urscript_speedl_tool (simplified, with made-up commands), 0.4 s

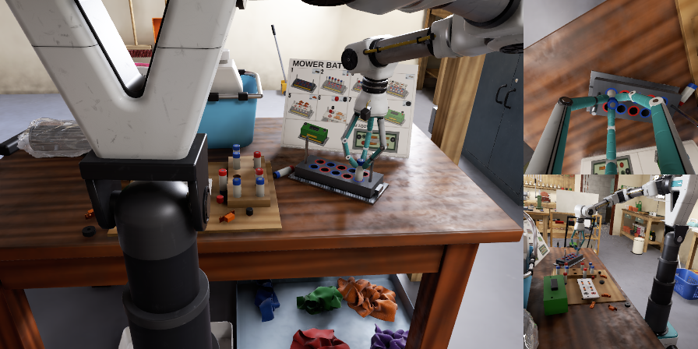R 266 504 995, -2 100 3, -60 -4 80, 14, tips 0 -10 199, 13 9 199, -13 9 199. Base. Camera 596, 0 47 88, 100 0 0

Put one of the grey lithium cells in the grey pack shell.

speedl(in_tool([-0.002, -0.001, 0.025, 0.00, 0.00, 0.00]), a=5)
rq_move(237)
set_thumb([0.000, 0.000, 0.000])
set_index([0.000, 0.000, 0.000])
set_middle([0.000, 0.000, 0.000])
set_base([0.000, 0.000, 0.000])
